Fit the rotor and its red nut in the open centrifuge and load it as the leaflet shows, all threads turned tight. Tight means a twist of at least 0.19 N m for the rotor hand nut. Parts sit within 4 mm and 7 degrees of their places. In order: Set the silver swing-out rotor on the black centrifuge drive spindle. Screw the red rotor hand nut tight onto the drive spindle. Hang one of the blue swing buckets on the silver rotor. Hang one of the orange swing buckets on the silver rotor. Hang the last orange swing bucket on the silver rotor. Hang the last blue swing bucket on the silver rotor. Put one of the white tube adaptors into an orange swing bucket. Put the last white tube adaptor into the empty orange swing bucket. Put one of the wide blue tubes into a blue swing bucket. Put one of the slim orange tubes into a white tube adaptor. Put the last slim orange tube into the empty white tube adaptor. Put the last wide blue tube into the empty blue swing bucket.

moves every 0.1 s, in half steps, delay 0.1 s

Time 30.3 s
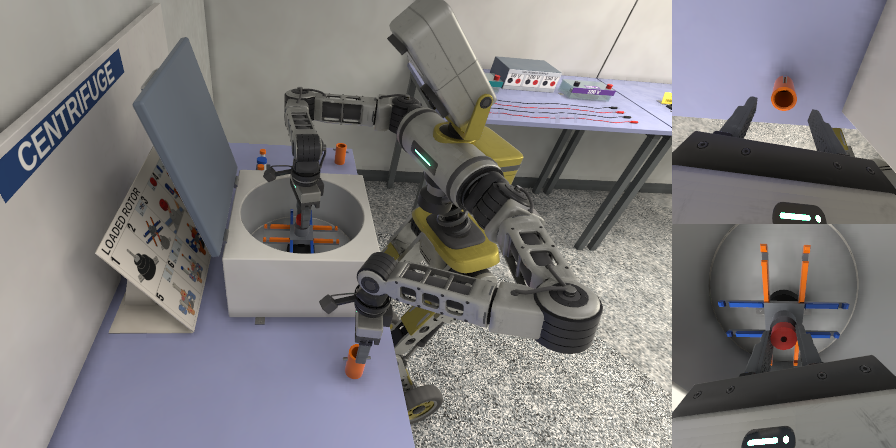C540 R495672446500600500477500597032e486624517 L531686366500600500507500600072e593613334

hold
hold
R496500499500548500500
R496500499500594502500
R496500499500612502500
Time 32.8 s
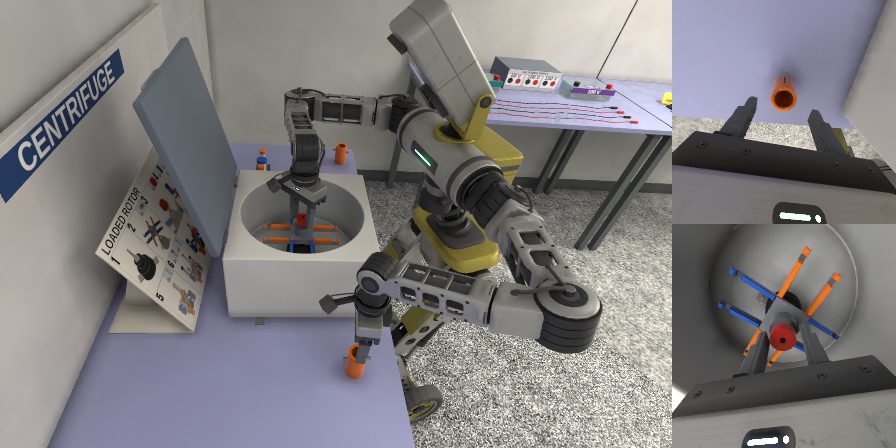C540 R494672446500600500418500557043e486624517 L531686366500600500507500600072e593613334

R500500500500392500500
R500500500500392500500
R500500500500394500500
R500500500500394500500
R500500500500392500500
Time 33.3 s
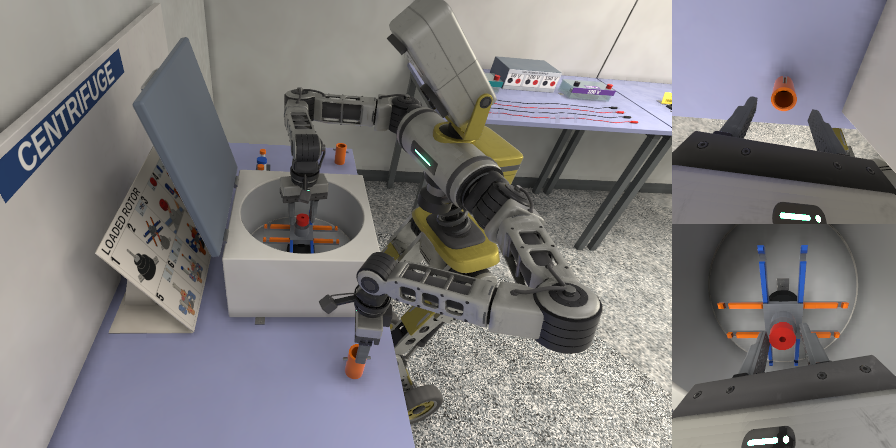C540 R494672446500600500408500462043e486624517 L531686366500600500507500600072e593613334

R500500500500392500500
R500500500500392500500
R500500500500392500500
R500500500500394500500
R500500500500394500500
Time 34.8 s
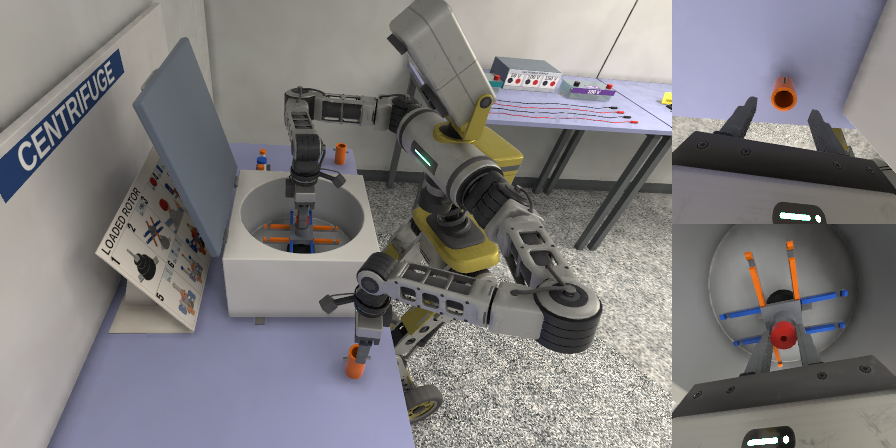C540 R494672446500600500501500400032e486624517 L531686366500600500507500600072e592613334

R500500500500606500500
R500500500500608500500
R500500498500608500500
R500500498500608500500
R498500498500608500500
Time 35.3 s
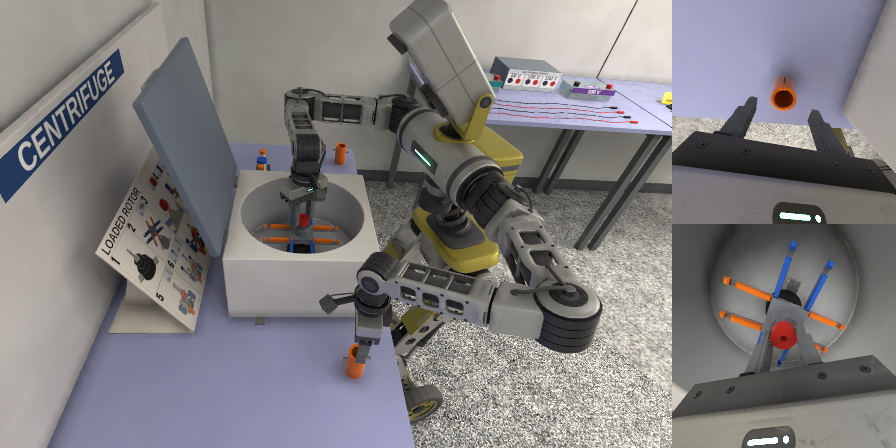C540 R494672446500600500411500454032e486624517 L531686366500600500507500600072e592613334

R498500498500606500500
R498500498500608500500
R498500498500608500500
R496500497500608500500
R496500497500608500500e500496502
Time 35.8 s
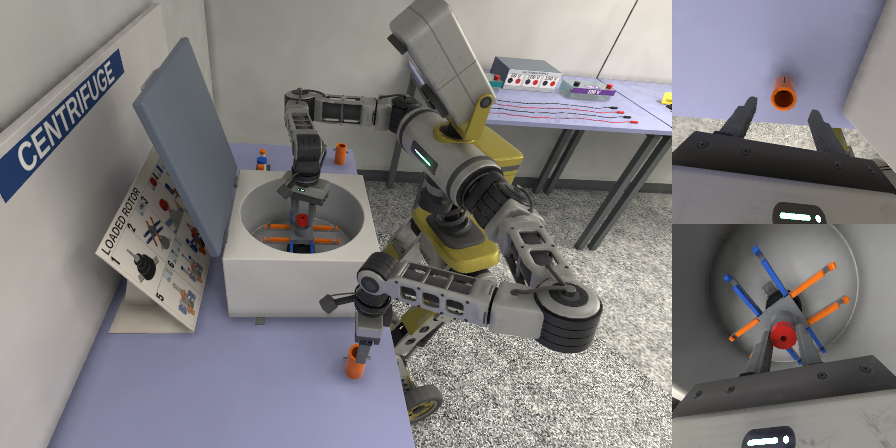C540 R495672446500600500409500541032e486625517 L531686366500600500507500600072e593613334

R496500497500608500500
R496500497500608500500
R494500499500608500500
R494500499500608502500
R494500499500608502500
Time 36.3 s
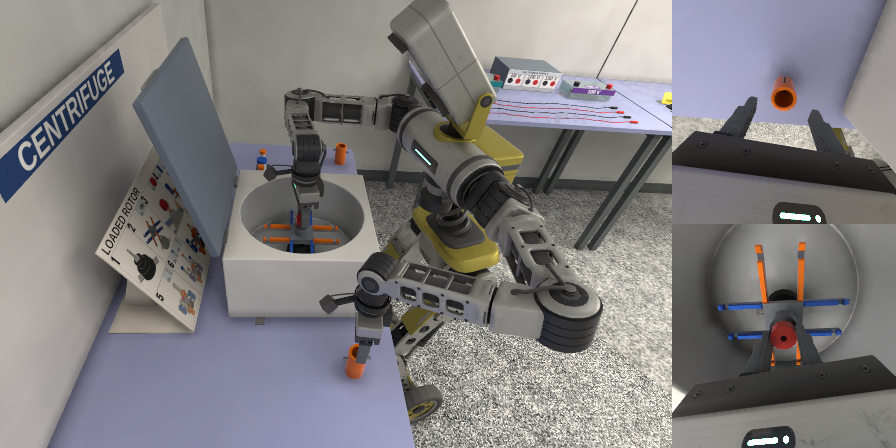C540 R495672446501600500485500599032e486625517 L531686366500600500507500600072e592613334

R494500499500608502500
R494500501500608502500e500494502
R494500501500608500500
R496500501500604500500
R496500501500574502500
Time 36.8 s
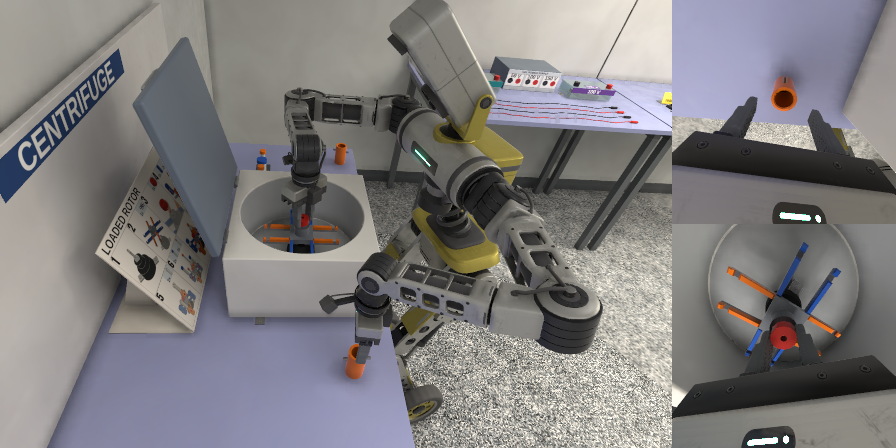C540 R495672445501600500575500567032e486625517 L531686366500600500507500600072e593613334

R495500503502540500511
R495500503502518500500
R496500501500504502500
R500500500500472502500
R500500500500440500500
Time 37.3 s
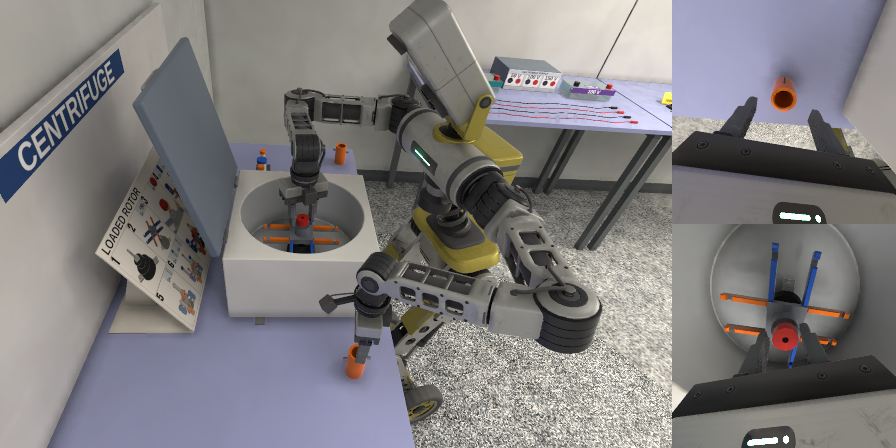C540 R494672445500600500589500546043e486625517 L530686366500600500507500600072e593613334

R500500500500414500500
R500500500500400500500
R500500500500394500500
R500500500500392500500
R500500500500392500500
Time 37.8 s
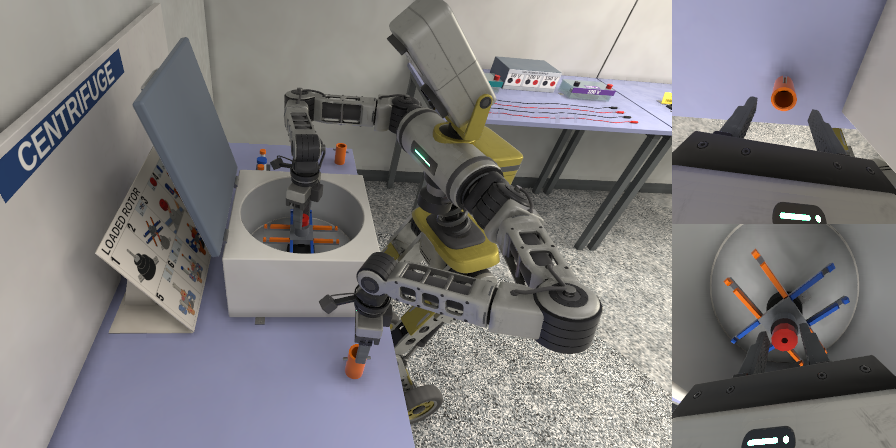C540 R494672446500600500524500597043e486625517 L531686366500600500507500600072e593613334

R500500500500392500500
R500500500500392500500
R500500500500394500500
R500500500500394500500
R500500500500392500500
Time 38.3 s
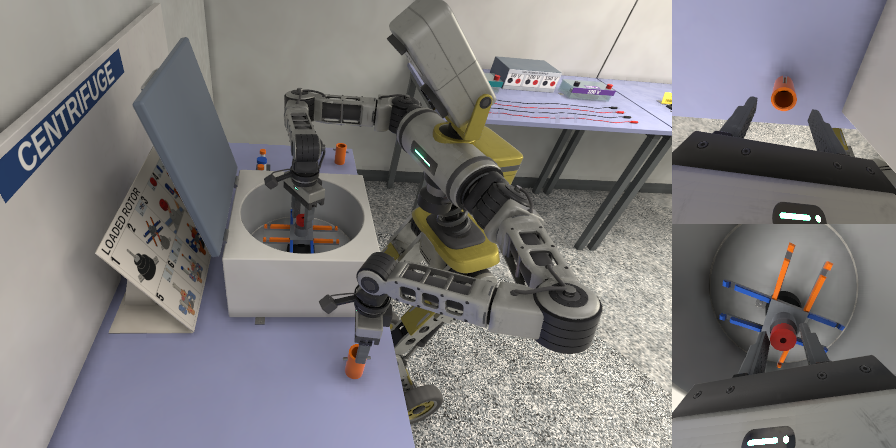C540 R494672446500600500431500572043e486625517 L531686366500600500507500600072e593613334

R500500500500392500500
R500500500500400500500
R500500500500438500500
R500500500500476500500
hold
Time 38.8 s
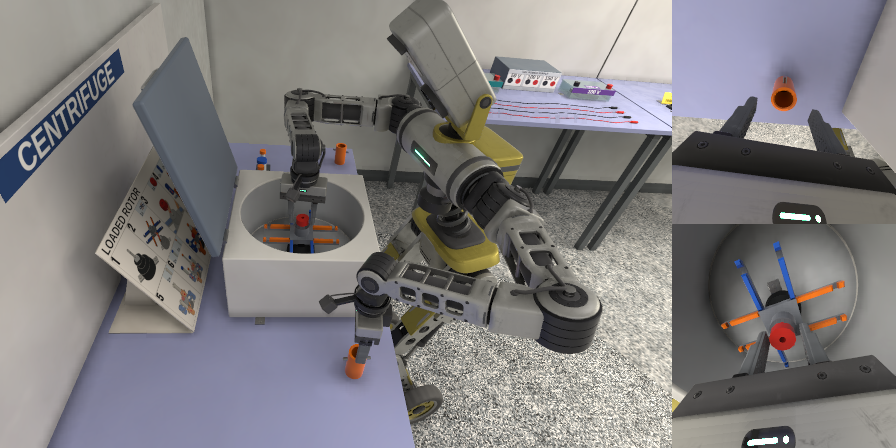C540 R494672446500600500400500503043e486625517 L531686366500600500507500600072e593613334

hold
R500500500500458500500
R500500500500412500500e500492502
R500500500500394500500
R500500500500394500500
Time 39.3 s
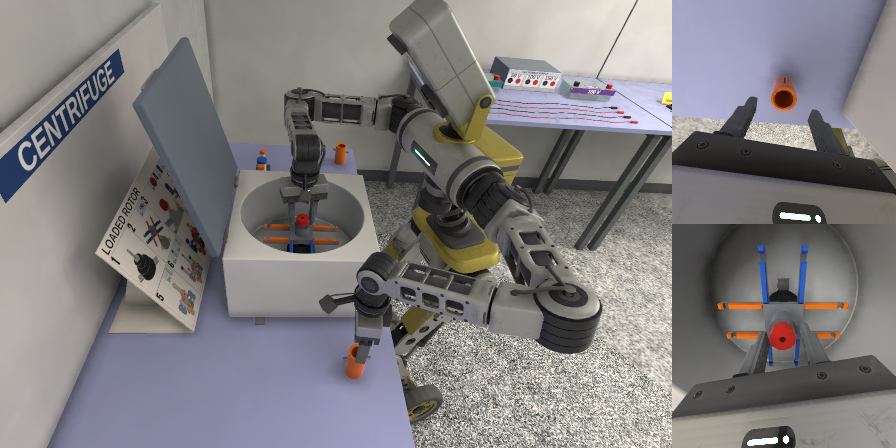C540 R494672446500600500412500452043e486624517 L531686366500600500507500600072e593613334

R500500500500392500500
R500500500500392500500
R500500500500392500500
R500500500500394500500
R500500500500394500500
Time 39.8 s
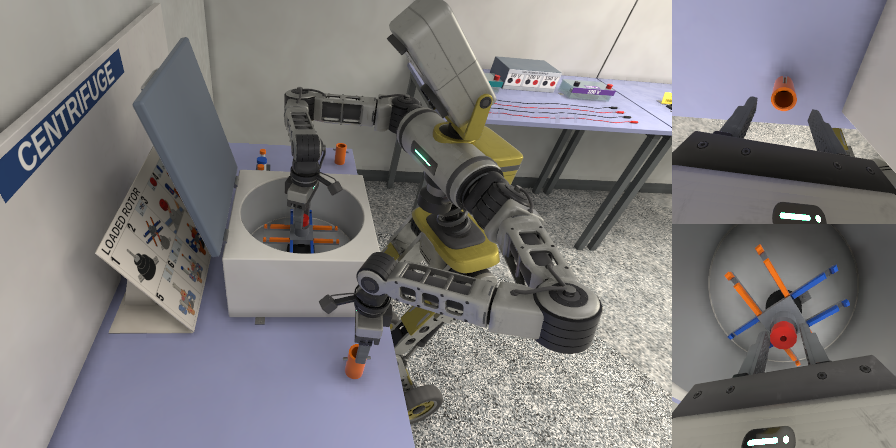C540 R494672446500600500483500401043e486624517 L531686366500600500507500600072e593613334

R500500500500398500500
R500500500500426500500
R500500500500460500483
R500500500500482500500
R500500502500498500500
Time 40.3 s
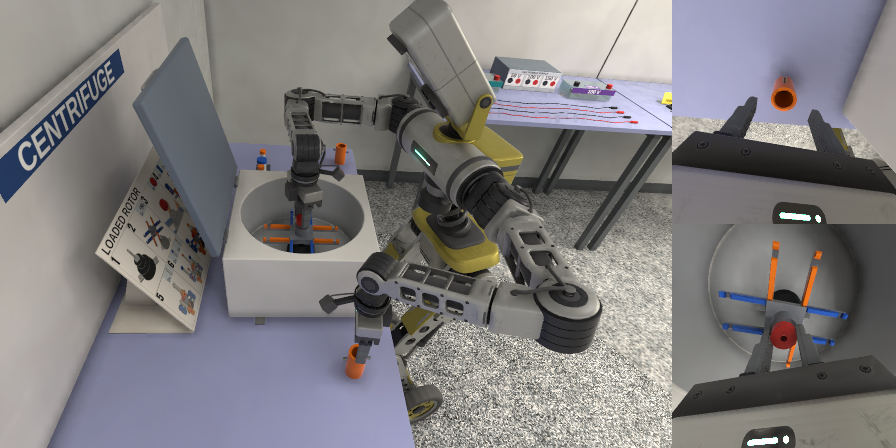C540 R494672445500600500547500412032e486624517 L531686366500600500507500600072e593613334

R500500502500528500500
R500500502502560500492
R500500500500586500500
R500500500500602500500
R500500500500606500500
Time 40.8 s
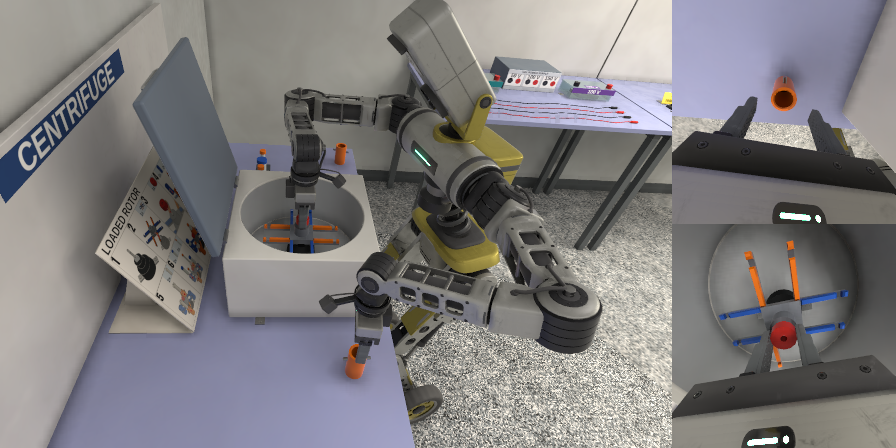C540 R494672446500600500491500400032e486625517 L530686366500600500507500600072e593613334

R500500500500608500500e500496502
R500500500500608500500
R500500500500608500500
R500500498500608500500
R498500498500608500500
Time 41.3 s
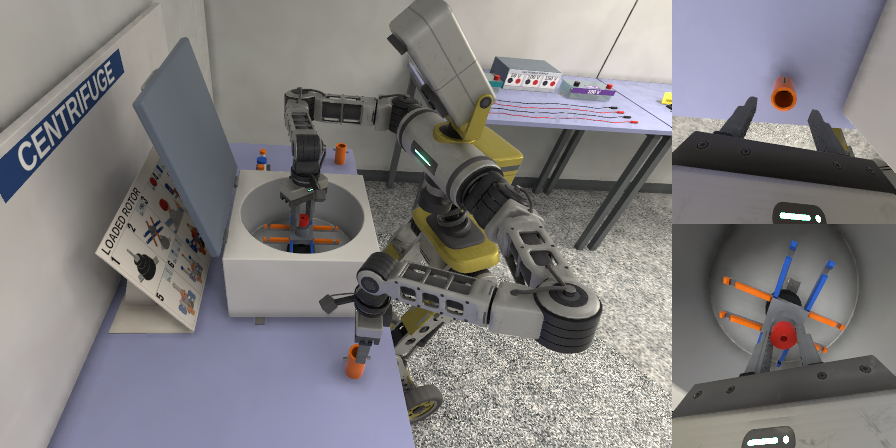C540 R494672446500600500416500445032e486624517 L531686366500600500507500600072e593613334

R498500498498608500500
R498500498498608500500
R498500498500608500500
R496500497500608500500e500498502
R496500497498608500500
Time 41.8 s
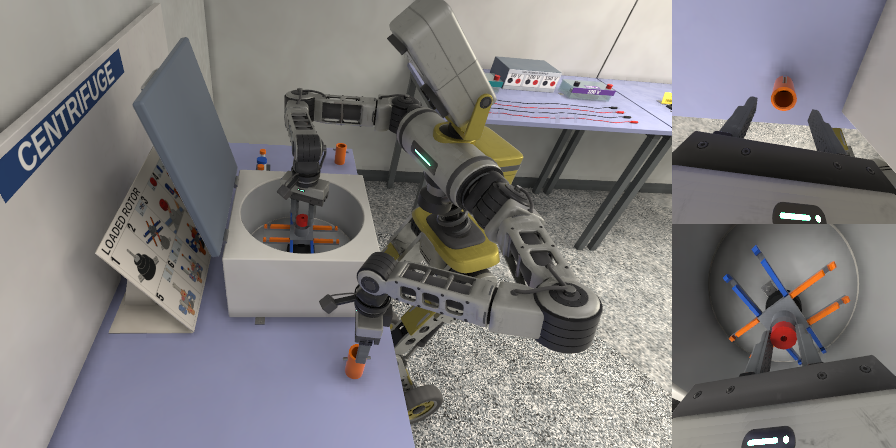C540 R495672446500600500413500550032e486625517 L531686366500600500507500600072e593613334

R496500497500608500500
R496500497500608500500
R494500499500608502500
R494500499500608502500
R494500499500608502500
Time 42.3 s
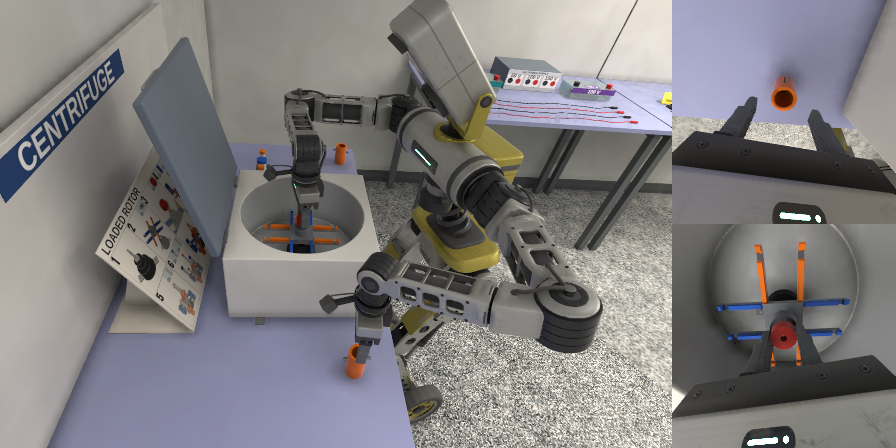C540 R495672446501600500495500600032e486625517 L531686366500600500507500600072e592613334

R494500499500608502500e499492504
R494500501500608502500
R494500501500608502500
R496500501500602502500
R496500501502574502500
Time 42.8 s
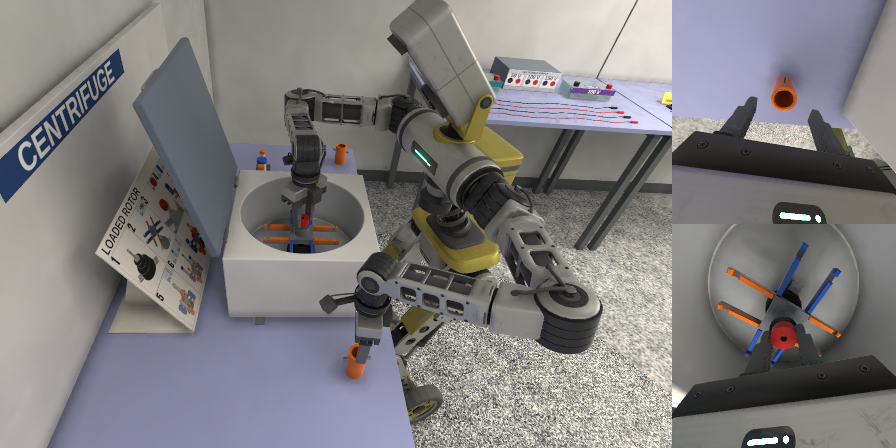C540 R495672445501600500575500567032e486625517 L531686366500600500507500600072e593613334

R496500501502540500511
R495500503500518500500
R498500502500504500500
R500500500500474502500
R500500500500440502500
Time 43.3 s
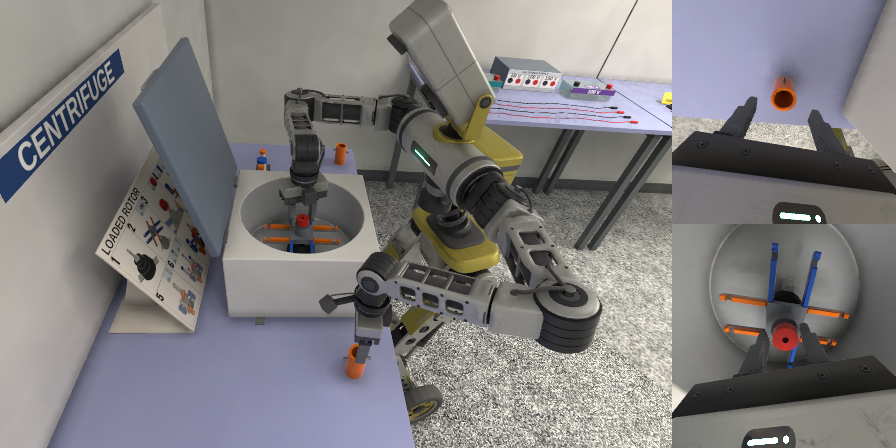C540 R494672446500600500589500546043e486625517 L530686366500600500507500600072e593613334

R500500500500416500500
R500500500500402500500
R502500500500396500500
R500500500500396500500
R500500500500396500500
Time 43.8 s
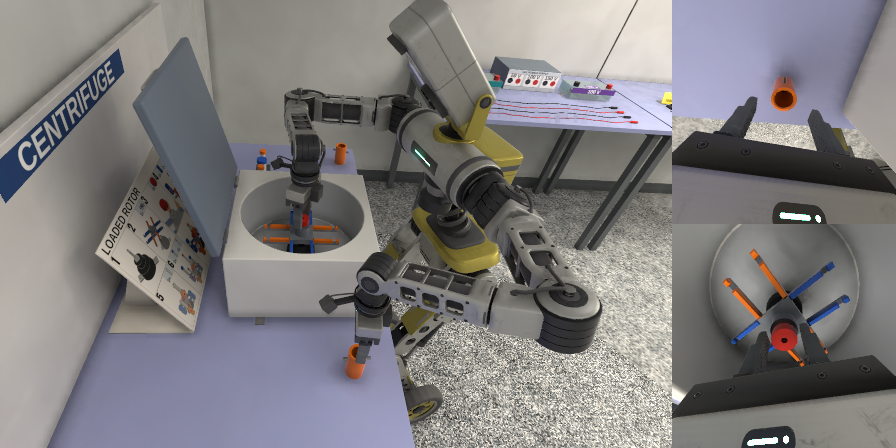C540 R494672446500600500526500597043e486625517 L531686366500600500507500600072e593613334

R500502500500396500500
R500500500500396500500
R500500500500396500500
R500500500500396500500
R500500500500394500500
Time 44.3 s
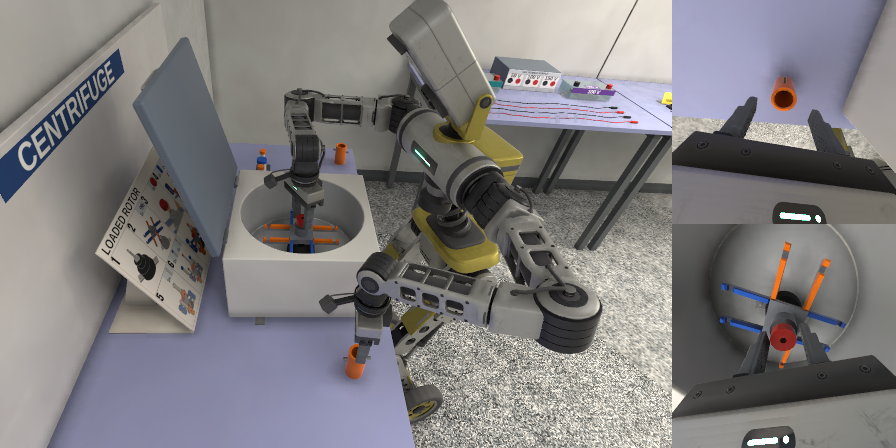C540 R494672446500600500428500569043e486625517 L531686366500600500507500600072e593613334

R500500500500394500500
R500500500500396500500
R500500500500396500500
R500500500500396500500
R500500500498396500500e500490500
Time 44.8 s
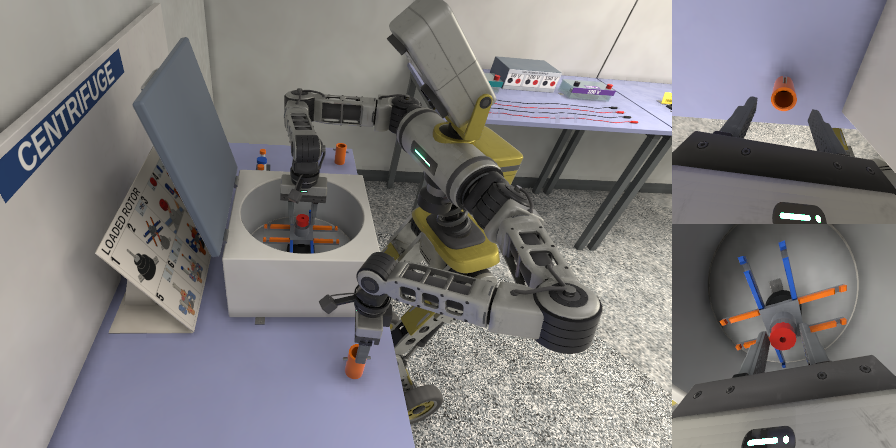C540 R494672446500600500402500479043e486625517 L531686366500600500507500600072e593613334

R500500500498396500500
R500500500500396500500
R500500500500394500500
R500500500500394500500
R500500500500396500500
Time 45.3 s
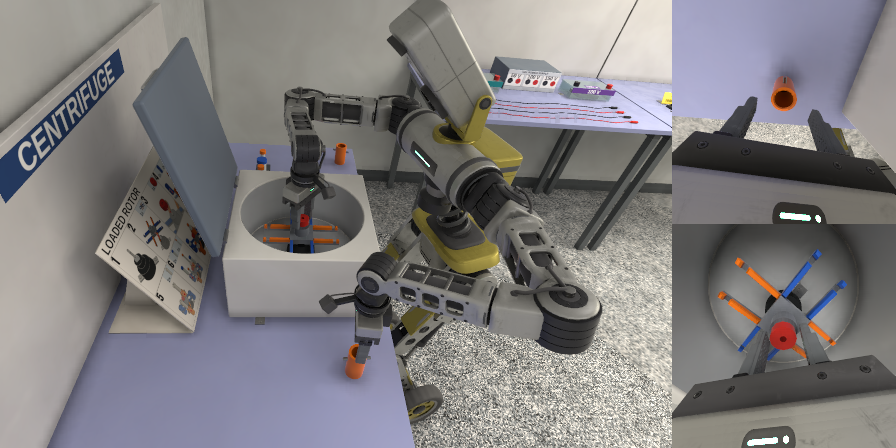C540 R494672446500600500454500411043e486624517 L530686366500600500507500600072e593613334

R500500500500396500500
R500500500500396500500
R500500500500396500500
R500500500500396500500
R500500500500396500500
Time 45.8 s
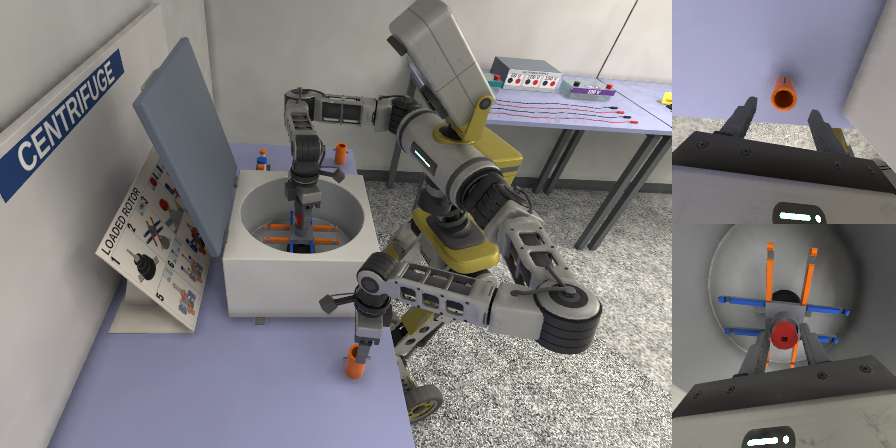C540 R494672446500600500548500412043e486624517 L531686366500600500507500600072e593613334

R500500500500394500500
R500500500500394500500
R500500500500402500500
R500500500500430500500
R500500500500462500483
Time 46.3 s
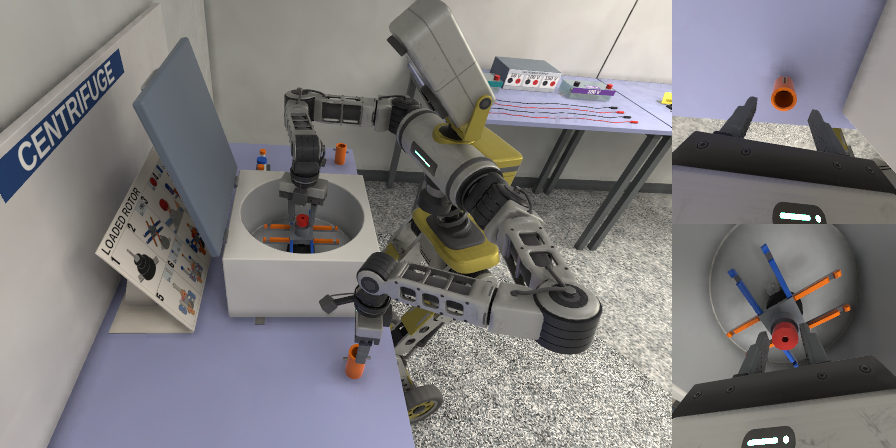C540 R494672446500600500599500485043e486625517 L531686366500600500507500600072e593613334

R500500500500482500500
R500500500500492500500
hold
R498500500500500502500
hold
R498500500500500502490
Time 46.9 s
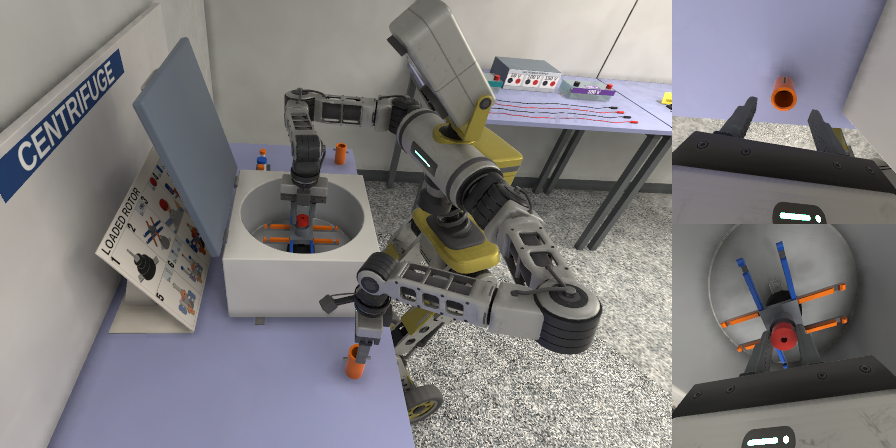C540 R494672446500600500600500499032e486625517 L531686366500600500507500600072e593613334

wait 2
R498500500500532500500e500492500
R498500500500564500500
R498500500500588502500
R498500500502600500500
R498500500500606500500
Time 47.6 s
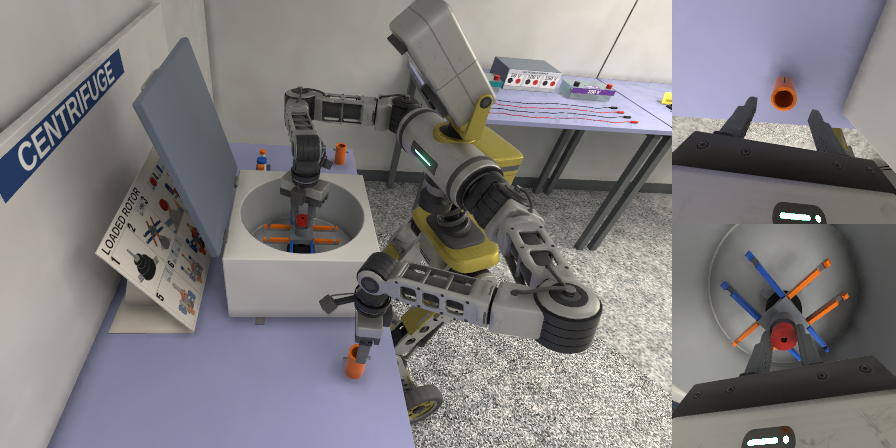C540 R494672446500600500588500452032e486624517 L531686366500600500507500600072e593613334

R498500500500608500500
R498500500502608500500
R498500500502608500500
R496500499500610500500
R498500500502610500500
